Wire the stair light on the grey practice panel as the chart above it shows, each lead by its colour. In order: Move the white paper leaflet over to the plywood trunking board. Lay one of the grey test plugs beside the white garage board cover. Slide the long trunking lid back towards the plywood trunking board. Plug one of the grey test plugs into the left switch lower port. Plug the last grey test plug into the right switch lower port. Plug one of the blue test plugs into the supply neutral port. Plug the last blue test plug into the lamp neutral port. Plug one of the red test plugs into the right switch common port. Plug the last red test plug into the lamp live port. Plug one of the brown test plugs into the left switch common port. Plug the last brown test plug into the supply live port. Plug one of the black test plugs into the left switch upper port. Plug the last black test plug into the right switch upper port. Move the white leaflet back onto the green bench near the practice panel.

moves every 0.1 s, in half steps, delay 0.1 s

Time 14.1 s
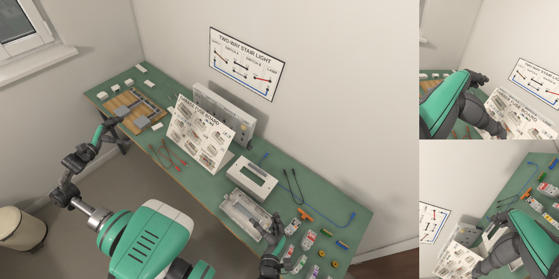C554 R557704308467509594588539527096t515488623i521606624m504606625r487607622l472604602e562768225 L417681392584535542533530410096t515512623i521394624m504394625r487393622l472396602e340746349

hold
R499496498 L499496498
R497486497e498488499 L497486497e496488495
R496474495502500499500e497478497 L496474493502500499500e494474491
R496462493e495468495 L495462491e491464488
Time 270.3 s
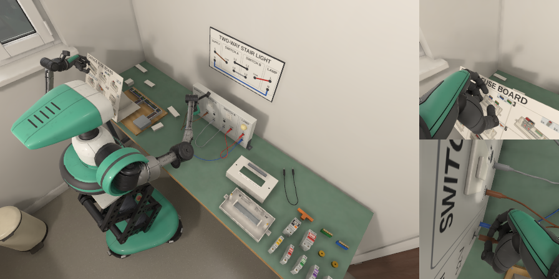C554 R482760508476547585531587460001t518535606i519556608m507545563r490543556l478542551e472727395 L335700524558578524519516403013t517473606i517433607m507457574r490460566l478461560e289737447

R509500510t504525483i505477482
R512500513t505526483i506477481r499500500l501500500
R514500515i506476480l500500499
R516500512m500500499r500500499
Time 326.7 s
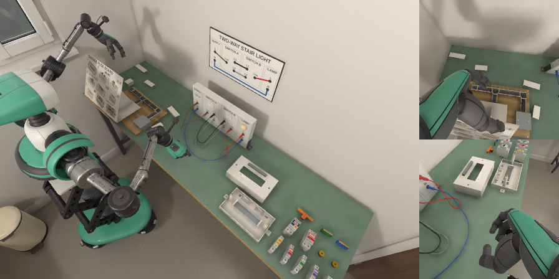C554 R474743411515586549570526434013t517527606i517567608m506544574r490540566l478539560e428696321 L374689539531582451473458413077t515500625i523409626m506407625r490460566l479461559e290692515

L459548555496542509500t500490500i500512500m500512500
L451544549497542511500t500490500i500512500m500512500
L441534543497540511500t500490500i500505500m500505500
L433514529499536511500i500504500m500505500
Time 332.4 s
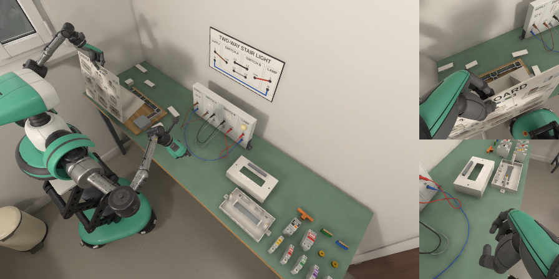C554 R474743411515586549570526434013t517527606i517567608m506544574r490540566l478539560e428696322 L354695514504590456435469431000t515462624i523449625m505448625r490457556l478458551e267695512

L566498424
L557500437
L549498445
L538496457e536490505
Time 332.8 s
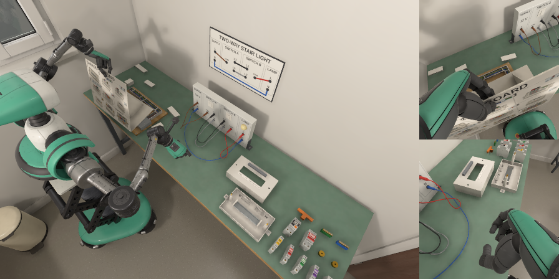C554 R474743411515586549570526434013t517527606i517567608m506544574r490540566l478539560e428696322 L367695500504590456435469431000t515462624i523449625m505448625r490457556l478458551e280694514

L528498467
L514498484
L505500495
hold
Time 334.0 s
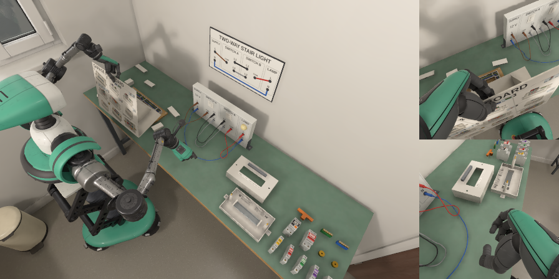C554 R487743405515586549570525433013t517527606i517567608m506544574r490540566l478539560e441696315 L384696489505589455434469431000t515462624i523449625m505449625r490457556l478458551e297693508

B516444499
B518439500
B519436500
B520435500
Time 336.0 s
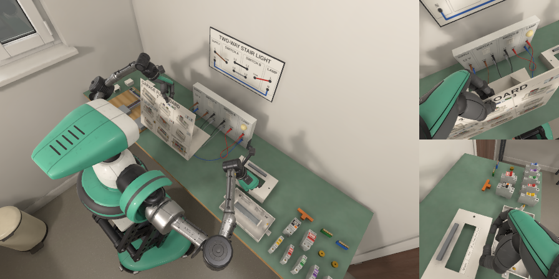C554 R558743368515586549570526433013t517527606i517567608m506544574r490540566l478539560e511696279 L455695453504590456434469431000t514462624i523449625m505448625r490457556l478458551e367693473

hold
hold
hold
L514498492
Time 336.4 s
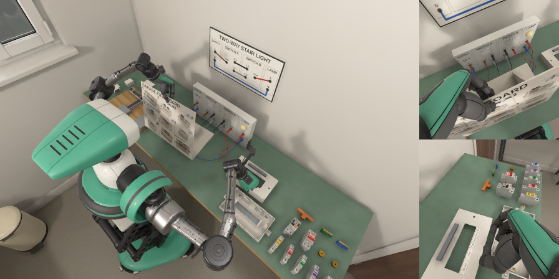C554 R558743368515586549570526433013t517527606i517567608m506544574r490540566l478539560e511696279 L455695453504589456434469431000t514462624i523449625m505448625r490457556l478458551e368693472

L531500483
L543502476
L552504471
L565510466500502500500
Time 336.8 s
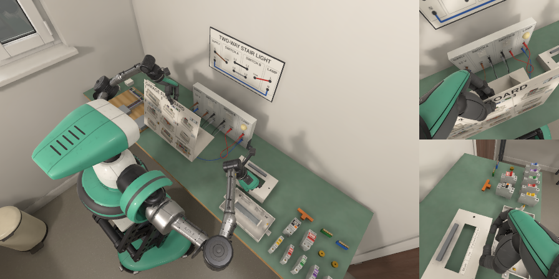C554 R558743368515586549570526433013t517527606i517567608m506544574r490540566l478539560e511696279 L463696449504589456434469432000t514462624i523449625m505448625r490457556l478458551e376693473

L574518459
L580532458500502500500
L578544460
L561554471499502498500
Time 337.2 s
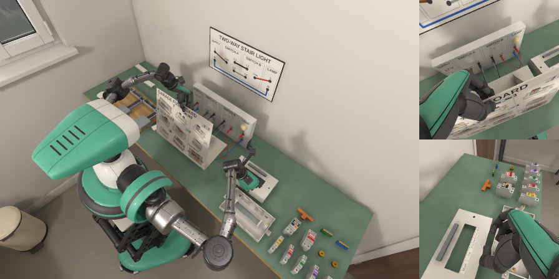C554 R558743368515586549570526433013t517527606i517567608m506544574r490540566l478539560e511696279 L478702441503589455433469433000t514461624i523449625m505448625r490457556l478458551e388693471

L539556483
L522548490502500501500e512512497
L514534490505500503500
L517522493504500507500
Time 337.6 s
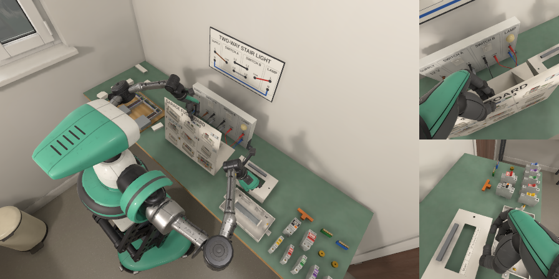C554 R558743368515586549570526433013t517527606i517567608m506544574r490540566l478539560e511696279 L486713437502590457433469433000t514462624i523449625m505448625r490457556l478458551e395697469

L522518496503500510500
L525516499501500510500
L525516501498500509500
L522514504496500509500
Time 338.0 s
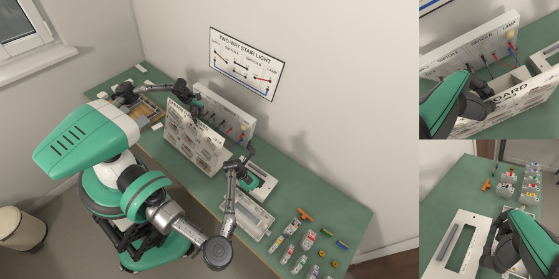C554 R558743368515586549570526433013t517527606i517567608m506544574r490540566l478539560e511696279 L491718437495590457435465433000t514462624i523449625m505448625r490457556l478458551e402697467

L519514509496500509500
L518512512496500507500
L518512514494500508500
L519514516492500508500
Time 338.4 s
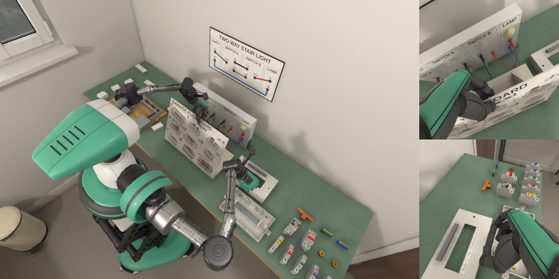C554 R558743368515586549570526433013t517527606i517567608m506544574r490540566l478539560e511696279 L495720439491588454437459434000t514462624i523449625m505448625r490457556l478458551e405696465

L517514516492500508500
L515512517494500508500
L515512517493500506500
L514512515493500506500
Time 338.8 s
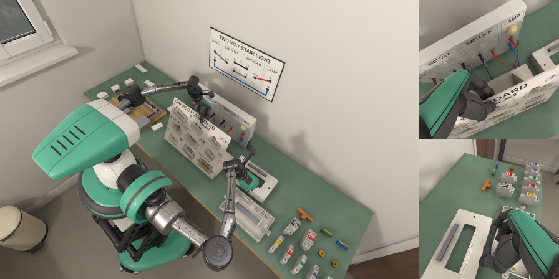C554 R558743368515586549570526433013t517527606i517567608m506544574r490540566l478539560e511696279 L499722443485584449440451437000t514462624i523449625m505449625r490457556l478458551e411697462

L512512513493500506500
L509512510495500505500
L508512508497500505500
L505510505
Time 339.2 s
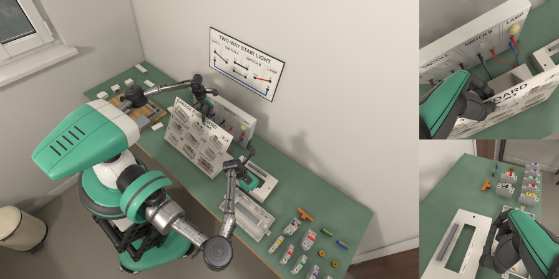C554 R557743367515586549570526433013t517527606i517567608m506544574r490540566l478539560e511696279 L501723445482582445442446439000t514463624i523450624m505450624r490457556l478458551e414696460

hold
hold
L502500501500500500500i499505498m500506497
hold
hold
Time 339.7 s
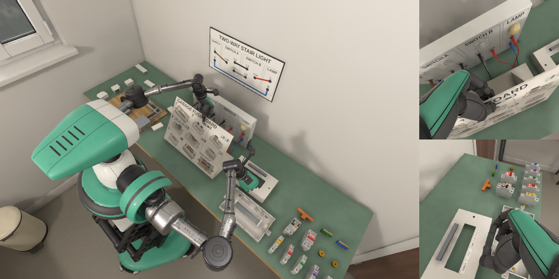C554 R557743367515586549570526433013t517527606i517567608m506544574r490540566l478539560e511696279 L501723445481581445442446439000t514463624i523450625m505449625r490457556l478458551e414696460

hold
Lt502480492m500507496
L500498500
hold
hold
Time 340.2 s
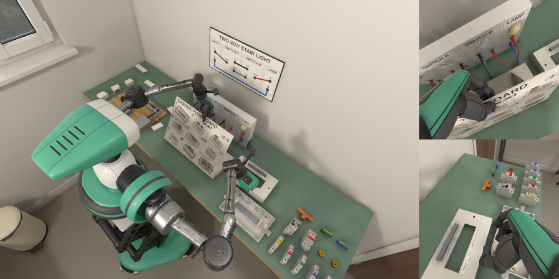C554 R558743368515586549570526433013t517527606i517567608m506544574r490540566l478539560e511696279 L501723445481581445442446439000t514462624i523449625m505449625r490457556l478458551e414696460

hold
L500498500
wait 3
L500500500t502483493m500507496
Lt501492498i499503499m500503499
Lt500501500i500499500m500499500
Lt500501500i500499500
Lt500501500i500498500m500498500
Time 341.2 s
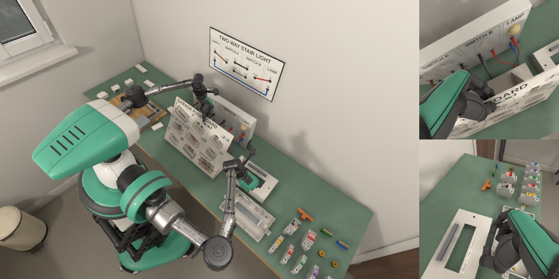C554 R558743368515586549570526433013t517527606i517567608m506544574r490540566l478539560e511696279 L501723445481582445442446439001t514464624i523448625m505448625r490457556l478458551e414696460

Lt500501500i500497500m500498500
Lt500503499i500496500m500496500
Lt501509499i500488500m500488500r500502504l500501504
Lt501516499i500484500m500483500r500501503l500501503
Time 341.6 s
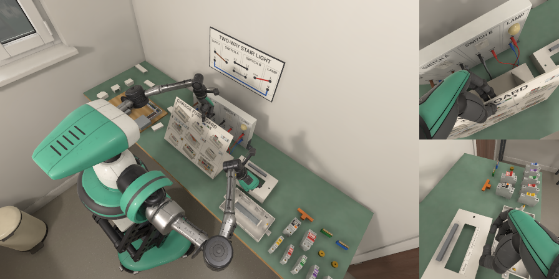C554 R558743368515586549570526433013t517527606i517567608m506544574r490540566l478539560e511696279 L501723445481582445442446439008t514468624i523445625m505444625r490457556l478458551e414696460

Lt501513500i501486500m501486500r500502506l501502506
Lt500505501r500501504l500501503
Lt500499501i500497501r500500504l500500503
Lr500500502l500500502
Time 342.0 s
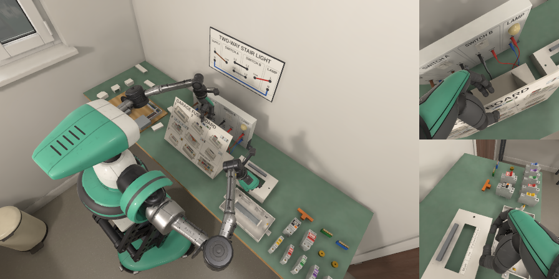C554 R558743368515586549570526433013t517527606i517567608m506544574r490540566l478539560e511696279 L501723445481582445442446439037t515480624i524428625m506428625r490459563l478460557e414696460

L503494503r500500502
L509486510t500499500r500500502l501500501
L515468517r500500502l501500501
L518452520r500501501
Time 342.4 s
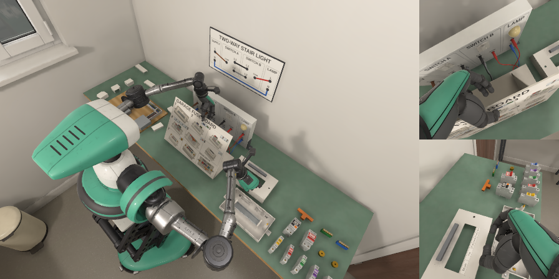C554 R558743368515586549570526433013t517527606i517567608m506544574r490540566l478539560e511696279 L503719447481581445442446439035t515478624i523428626m506428625r490459565l479460559e417694458

L506438515
L483432507e492456500
L453446496e463466525
L429468484e441494541
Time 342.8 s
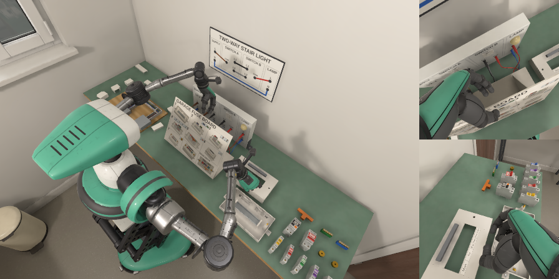C554 R558743368515586549570526433013t517527606i517567608m506544574r490540566l478539560e511696279 L500707449482582445442446439035t515478624i523428626m506428625r490460566l479461559e415685458

L416490479e432516546
L412494480e424518541
L417500483e428514534
L423502484e429500528
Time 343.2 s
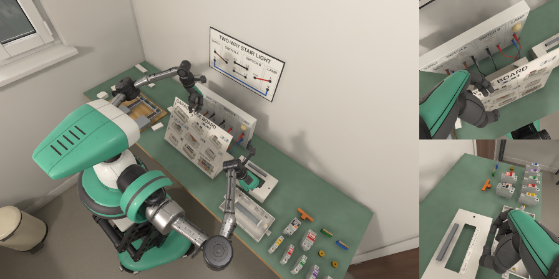C554 R558743368515586549570526433013t517527606i517567608m506544574r490540566l478539560e511696278 L484705445482582445442446439035t515478624i523428626m506428625r490460566l479461559e404688465

L437506488e441496520
L452502492e454496513
L472500497e477502506
L489500499e492502502
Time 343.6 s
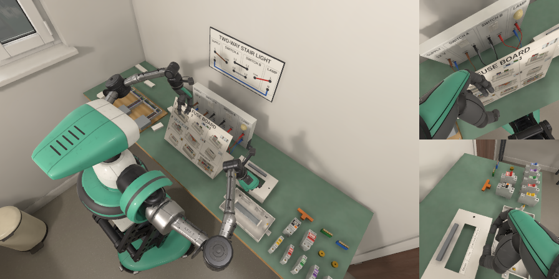C554 R558743368515586549570526433013t517527606i517567608m506544574r490540566l478539560e511696278 L472706443482582445442446439035t515478624i523428626m506428625r490460566l479461559e391688470

hold
hold
hold
hold
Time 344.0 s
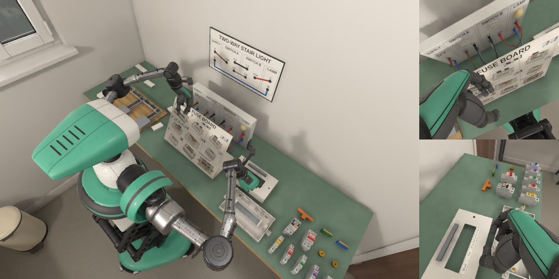C554 R558743368515586549570526433013t517527606i517567608m506544574r490540566l478539560e511696279 L472706443481581445442446439035t515478624i523428626m506428625r490460566l479461559e390688470

hold
hold
hold
hold
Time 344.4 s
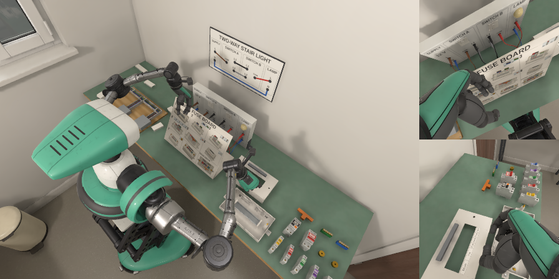C554 R558743368515586549570526433013t517527606i517567608m506544574r490540566l478539560e511696279 L472706443481581445442446439035t515478624i523428626m506428625r490460566l479461559e390688470

hold
hold
hold
hold
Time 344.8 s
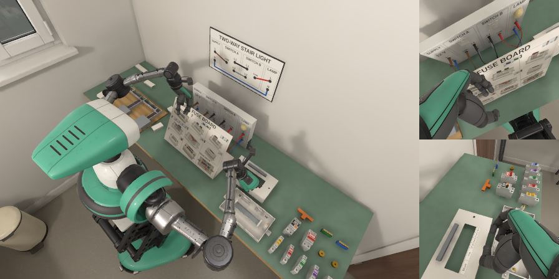C554 R558743368515586549570526433013t517527606i517567608m506544574r490540566l478539560e511696279 L472706443481581445442446439035t515478624i523428626m506428625r490460566l479461559e390688470

done
